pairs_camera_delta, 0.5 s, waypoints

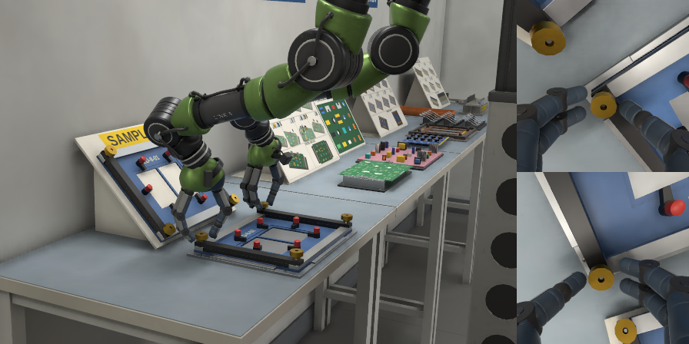R 10 68 1637, -3 98 21, -68 13 -72, 32, tips 0 -25 145, 12 24 146, -12 24 146. L -114 120 1395, -3 98 21, 92 -5 39, 32, tips 0 25 145, 12 -24 147, -12 -24 147. Base. Camera 468, 3 -98 -22

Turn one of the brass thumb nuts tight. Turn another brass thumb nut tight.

R: position x=+0 y=-1 z=+1 rotation rx=+2.4 ry=-75.5 rz=-16.5 grip=+1 thumb thumb_x=+0 thumb_y=+0 thumb_z=+0 index index_x=+0 index_y=+1 index_z=+0 middle middle_x=+0 middle_y=+0 middle_z=+0 | L: position x=+1 y=-1 z=+0 rotation rx=+2.8 ry=-75.5 rz=-16.7 grip=+1 thumb thumb_x=+0 thumb_y=+1 thumb_z=+0 middle middle_x=+0 middle_y=+0 middle_z=+0 | base forward=+0 left=+0 turn_left=+0.0
